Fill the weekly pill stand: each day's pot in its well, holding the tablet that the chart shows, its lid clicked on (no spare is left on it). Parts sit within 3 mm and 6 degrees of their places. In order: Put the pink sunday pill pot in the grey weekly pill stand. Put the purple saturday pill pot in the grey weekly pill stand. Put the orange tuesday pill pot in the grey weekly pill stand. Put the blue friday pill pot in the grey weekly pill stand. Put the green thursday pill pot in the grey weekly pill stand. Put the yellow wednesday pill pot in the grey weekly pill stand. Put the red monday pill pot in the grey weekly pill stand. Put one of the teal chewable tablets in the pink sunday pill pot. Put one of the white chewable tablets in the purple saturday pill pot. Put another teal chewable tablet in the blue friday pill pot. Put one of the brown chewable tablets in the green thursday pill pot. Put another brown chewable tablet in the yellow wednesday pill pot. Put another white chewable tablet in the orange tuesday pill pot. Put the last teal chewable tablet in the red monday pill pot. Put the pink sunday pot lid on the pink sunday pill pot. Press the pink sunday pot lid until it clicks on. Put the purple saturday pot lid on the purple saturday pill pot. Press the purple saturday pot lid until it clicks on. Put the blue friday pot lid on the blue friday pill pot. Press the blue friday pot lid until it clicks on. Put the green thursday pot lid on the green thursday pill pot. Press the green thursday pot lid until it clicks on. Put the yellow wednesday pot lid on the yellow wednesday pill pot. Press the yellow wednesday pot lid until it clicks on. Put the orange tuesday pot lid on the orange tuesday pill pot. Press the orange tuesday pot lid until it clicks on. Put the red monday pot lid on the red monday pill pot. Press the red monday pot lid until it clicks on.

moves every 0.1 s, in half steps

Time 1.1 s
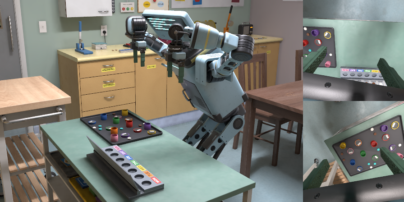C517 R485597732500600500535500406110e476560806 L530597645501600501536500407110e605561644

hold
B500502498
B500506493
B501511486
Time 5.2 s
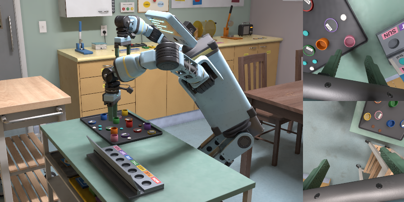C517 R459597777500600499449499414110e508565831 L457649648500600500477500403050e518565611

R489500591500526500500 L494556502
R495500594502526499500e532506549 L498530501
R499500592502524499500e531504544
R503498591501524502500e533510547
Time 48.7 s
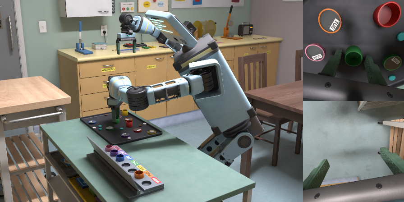C517 R462597823500600500420500441110e525572855 L454672712500600500477500403050e487619642

hold
hold
L500498500500502500481
hold
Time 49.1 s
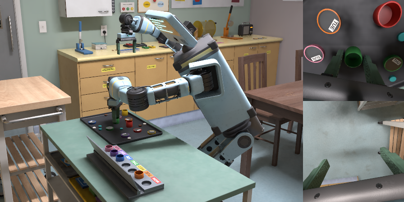C517 R462597823500600500420500441110e525572855 L454672712500600500476500403036e487619642

L500500500500500500500
hold
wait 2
L500478500
L499456496
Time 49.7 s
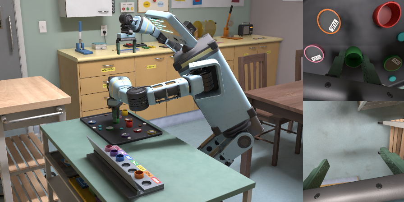C517 R461597823500600500420500441110e525572855 L454671712500600500476500403035e487619642

L503436473
L510432444
L516448415e529470423
L518474394e543482408
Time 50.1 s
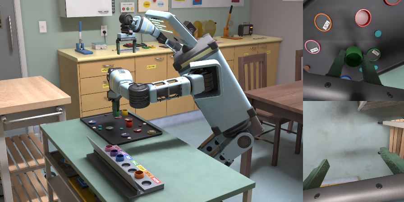C517 R462597823500600499420499441110e525572855 L456658701499600500476500403035e490613632

L520490386e554494406
L520494386e558494412
L518494387e565492415
L518494387e569492422
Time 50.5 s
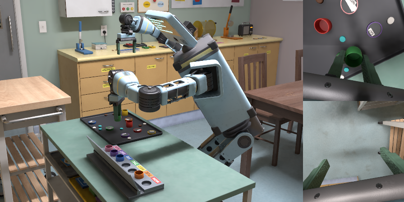C517 R461597823500600499420500441110e525572855 L460656676499600500476500403035e502611613

L521496387e572494429
L521496387e576490434
L520498386e579486439
L517498385
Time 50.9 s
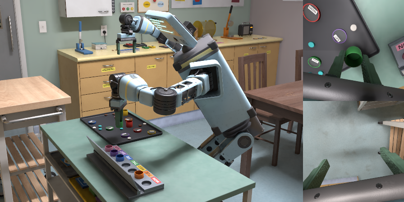C517 R462597823500600499420500441110e525572855 L464656652500600500476500403035e519609598

L519498384
L520500386
L520500386
L520502386
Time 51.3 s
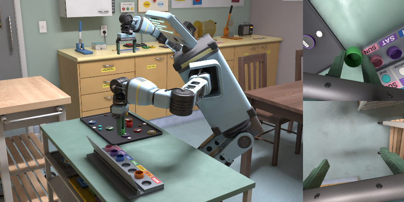C517 R462597823500600499420499441110e525572855 L468655628500600500476500403035e535607590

L520504386
L518504387
L518504387
L518504387
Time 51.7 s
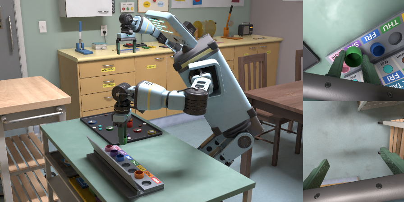C517 R462597823500600499420499441110e525572855 L472656603500600500476500403035e548605586

L519506389
L520504393
L516504415
L510504441
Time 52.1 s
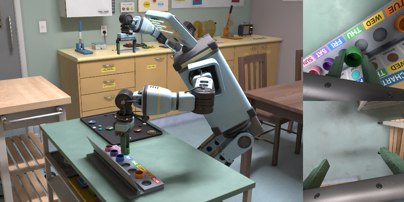C517 R462597823500600500420499441110e525572855 L476657581499600501476500403035e554604585

L504502470
L501500492499500498500
hold
hold
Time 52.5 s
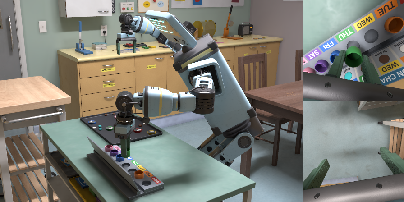C517 R462597823500600500420500441110e525572855 L477657577500600500476500403035e554604585

L500518500
L498534501
L498544501
L500542500
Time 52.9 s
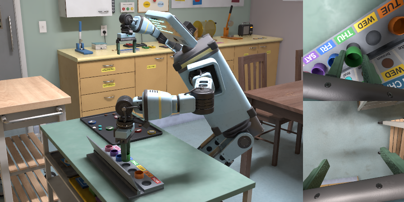C517 R462597823500600500420500441110e525572855 L476663577500600500476500403035e553605585

L500536500
L500530500
L500522500
L500512500500500500515
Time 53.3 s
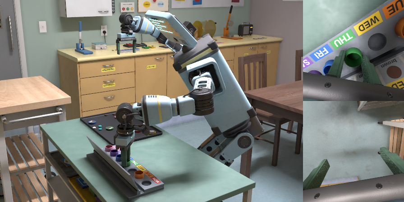C517 R462597823500600500420500441110e525572855 L477670577500600500476500403035e553605585

hold
L500502500
hold
hold
hold
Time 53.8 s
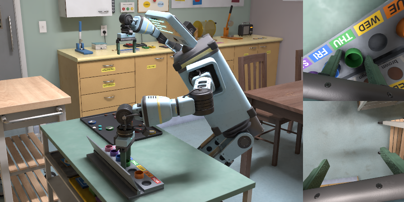C517 R462597823500600500420500441110e525572855 L477671577500600500476500403050e553605585

L500480500
L500460507
L497454534
L495460565
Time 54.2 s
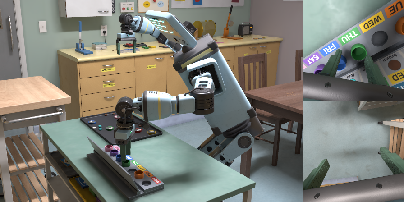C517 R462597823500600500420500441110e525572855 L476663582500600500476500403050e553605585

L493474591
L491488605
L491494612
L491496612
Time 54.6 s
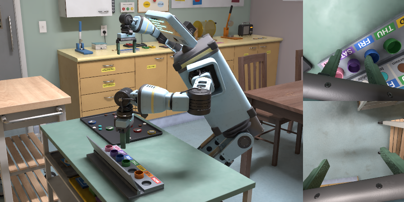C517 R462597823500600500420500441110e525572855 L475660604500600499476499403050e550605586

L492496613e461504508
L492496613e455502510
L491496612501500502500e449508514
L491498612e441514520
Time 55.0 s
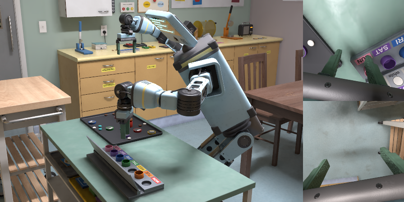C517 R462597823500600500419500441110e525571855 L473660629500600499476499403050e540607588

L489496613e432512526
L491496612e425510533
L492500613e425510536
L491500612
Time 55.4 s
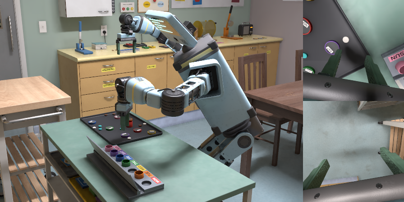C517 R461597823500600500420500441110e525572855 L471659653500600499476499403050e525609595

L491500612
L492502611
L492502613
L491502612e426506572
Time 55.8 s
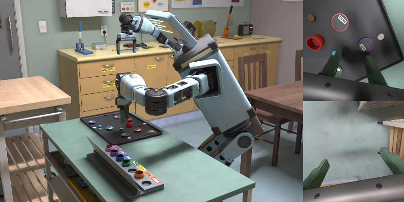C517 R462597823500600500420500441110e525572855 L469659677500600499476499403050e508612608

L491504612e431504578
L492506613e435506585
L492506613
L492504611
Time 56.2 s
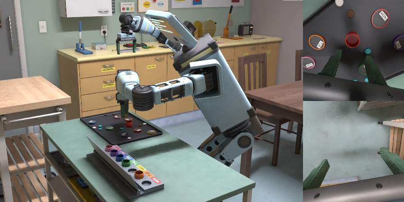C517 R462597823500600500420500441110e525572855 L467660701500600499476499403050e493614626

L491504612
L491504612
L492504611e468498601
L492504611e476494601
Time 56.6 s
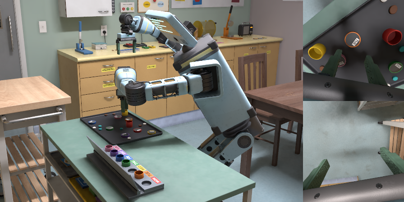C517 R461597823500600500420500441110e525572855 L465661725500600499476499403050e484615648

L492506606e483498600
L493512601e490502597
L493516581
L496516554
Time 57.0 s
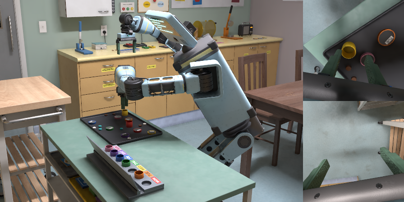C517 R462597824500600500420500441110e525572855 L464664744500600499476499403050e482615669

L497512524
hold
hold
hold
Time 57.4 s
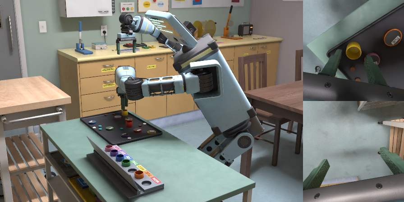C517 R462597823500600500420500441110e525572855 L464665746500600499476499403050e482615672

L502516499
L500532497
L500536497
L499530498
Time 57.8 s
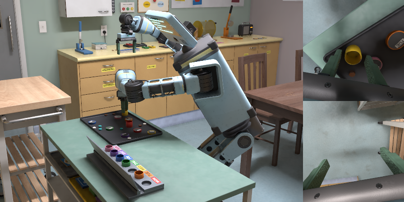C517 R461597823500600500420500441110e525572855 L464671746500600499476499403050e482618671

L500518500
hold
L500500500
L500500500500500500482
hold
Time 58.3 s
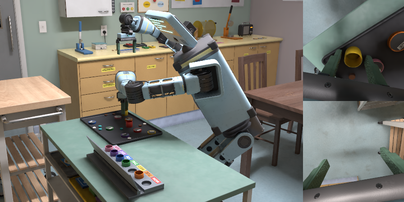C517 R462597823500600500420500441110e525572855 L464672746500600500476500403046e483620671

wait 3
L500500500500500500495
hold
hold
L500480500
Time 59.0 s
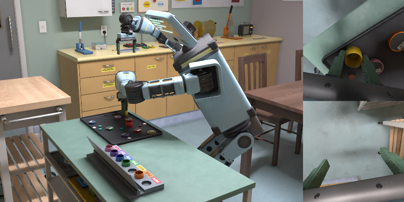C517 R462597823500600500420500441110e525572855 L464672746500600499476499403035e483620671

L501456494
L503438473
L506434447e496464446
L508450418e501472418
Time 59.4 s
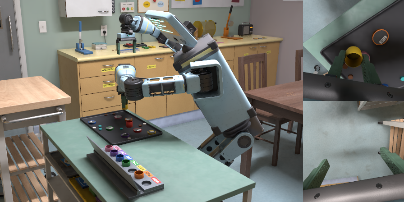C517 R462597823500600499420499441110e525572855 L464659738499600500476500403035e482614665

L512474399e508488401
L512490389
L511494387
L514496388
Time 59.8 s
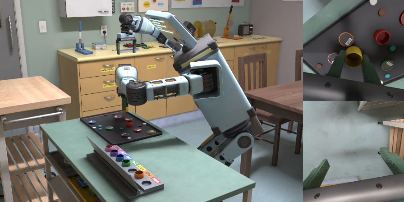C517 R461597823500600499420499441110e525572855 L467657714499600500476500403035e485613643

L514498388
L514496388e549494399
L512496389e555490405
L511496387e564492406
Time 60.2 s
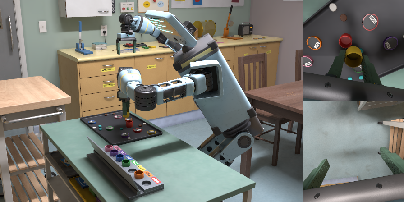C517 R462597823500600499420499441110e525572855 L470656690499600500476500403035e496612621

L512498389e568496416
L512496389e574492418
L512496389e579488425
L512498389
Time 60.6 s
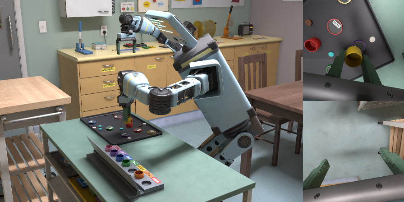C517 R462597823500600499420499441110e525572855 L473655666499600500476500403035e512610603

L512498389
L512500389
L512500389
L512500386
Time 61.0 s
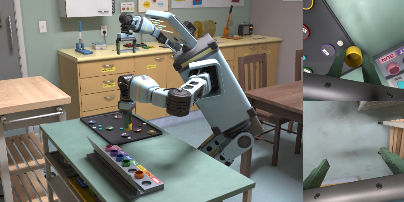C517 R462597823500600499420500441110e525572855 L475655642500600500476500403035e531608592

L512500386
L512502386
L514504388
L514502388
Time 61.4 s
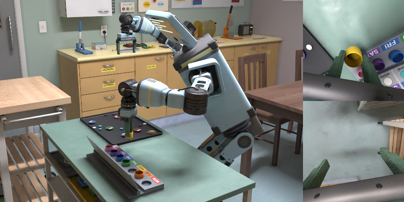C517 R462597823500600499420500441110e525572855 L478656618500600500476500403035e547605586

L512502389
L511504387
L512504386
L514504388
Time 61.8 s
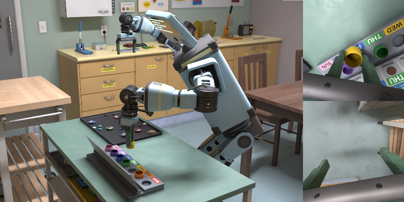C517 R462597823500600499420500441110e525572855 L481656593500600500476500403035e557603585

L514504388
L512506389
L511504394e502506499
L510502417499500498500
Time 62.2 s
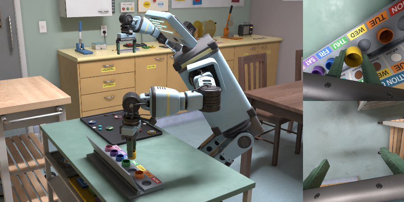C517 R462597823500600499419500441110e525572855 L483657570500600501476501403035e560602585

L507502444
L502500472
hold
hold
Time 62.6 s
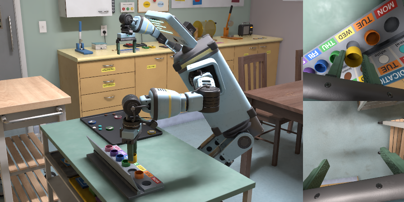C517 R462597823500600500420499441110e525572855 L484657565500600500476500403035e558603585

hold
L498518501
L498534501
L498544501
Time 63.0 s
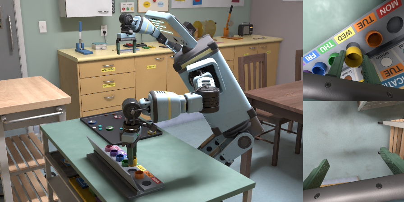C517 R462597823500600500420500441110e525572855 L484662565500600500476500403035e558603585

L500544500
L501536502
L500528500
L500520500
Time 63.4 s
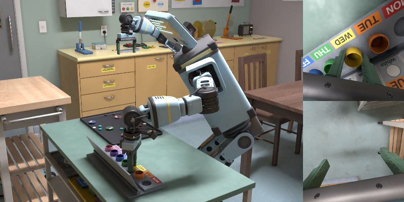C517 R462597823500600500420500441110e525572855 L484669565500600500476500403035e558604585

L500514500500500500515
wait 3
L500500500
hold
hold
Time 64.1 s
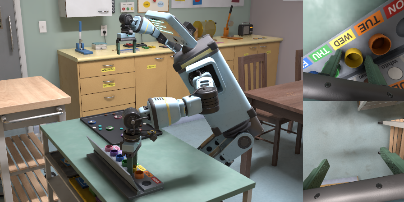C517 R462597823500600500420500441110e525572855 L484671565500600500476500403050e557604585

L500480500
L499460506
L497454534
L495460565
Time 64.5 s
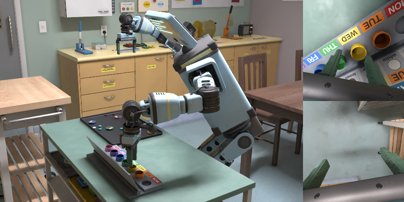C517 R462597823500600500420500441110e525572855 L483663570500600500476500403050e559603585

L491472592
L491486605
L489494613
L491494612
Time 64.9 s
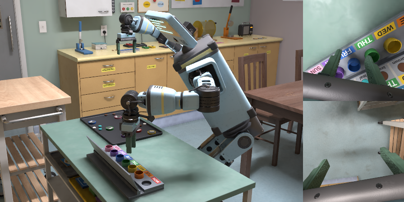C517 R462597823500600500420500441110e525572855 L481660593500600500476500403050e559602585

L491494612
L491496612
L492498613
L491498612
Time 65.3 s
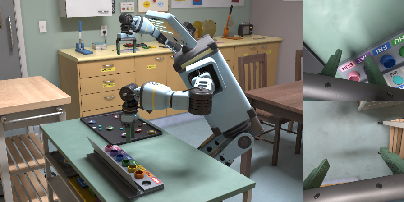C517 R462597823500600500420500441110e525572855 L480659617500600499476499403050e551605585

L489500613
L489500613e436522516
L492502613e427516522
L491504612e423522530
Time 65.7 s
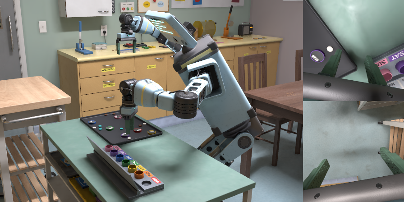C517 R462597823500600500419500441110e525572855 L478659641500600499476499403050e537610589

L491504612e419526535
L489506613503500500500
L491506612
L492504613
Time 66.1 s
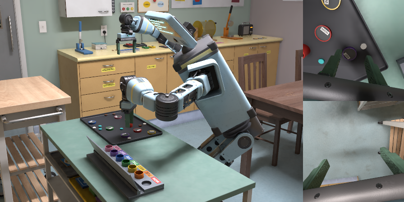C517 R462597823500600500420500441110e525572855 L476660665500600500476500403050e519615599

L492506611
L490506610
L491508609e427514584
L492512603e437510581
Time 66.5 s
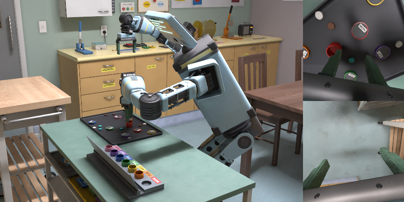C517 R461597823500600500420500441110e525572855 L474662689500600500476500403050e502620615

L493516581
L497518551
L497512524
hold
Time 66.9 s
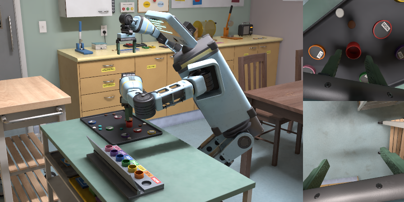C517 R461597823500600500420500441110e525572855 L473665698500600500476500403050e495622625

L500500500
hold
L500502500
L499516498
L502532499
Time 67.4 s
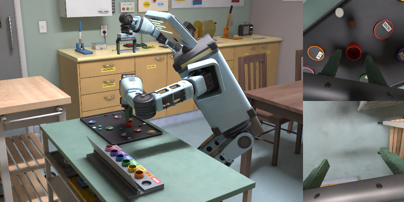C517 R462597823500600500420500441110e525572855 L473667698500600500476500403050e495623625

L502536499
L500532500
L500518500
hold
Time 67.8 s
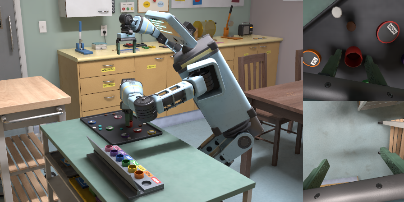C517 R461597823500600500420500441110e525572855 L473672698500600500476500403050e496626625

L500500500
L500500500500500500481
hold
L500500500
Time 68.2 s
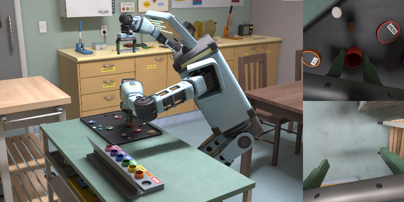C517 R462597823500600500420500441110e525572855 L473672698500600500476500403035e496626625

hold
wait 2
L500478500500500500505
L499456496
L503438473
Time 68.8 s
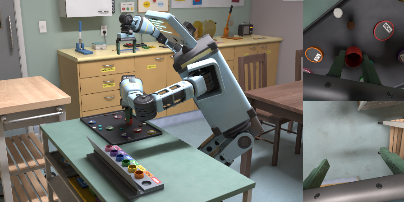C517 R461597823500600500420500441110e525572855 L473666697500600500476500403034e496624625

L508434445
L514448416
L518472397e563472416
L518490390e576476414
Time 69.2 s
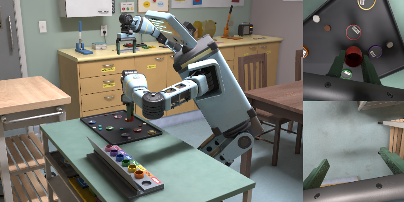C517 R462597823500600499420500441110e525572855 L476657679500600500476500403034e505618611

L516494388e584478421
L518496387
L518496387
L519496384
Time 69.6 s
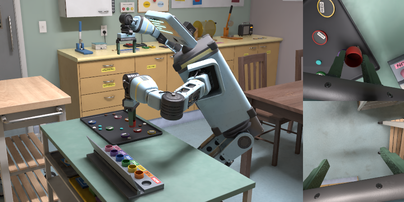C517 R462597823500600499420499441110e525572855 L480656654500600501476501403034e524613595

L519496389
L518496390
L516496388
L518498387
